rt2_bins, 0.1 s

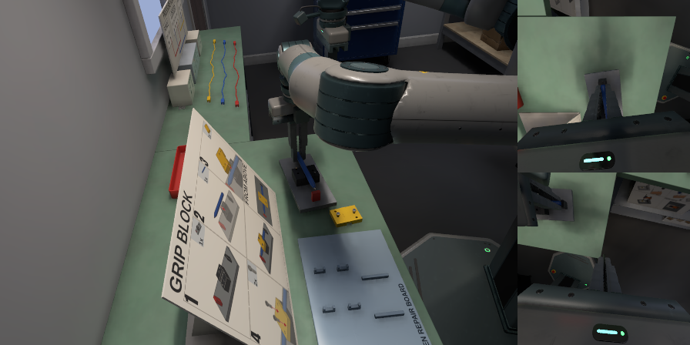R 536 -133 151, 0 0 -100, 32 -95 0, 3. L 602 56 47, 0 0 -100, -91 -41 0, 11. Base. Camera 498 778 597, 22 -74 -64, -97 -21 -9

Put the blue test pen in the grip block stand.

0 128 128 128 128 128 128 254 128 128 127 128 128 128 255 128 128 128
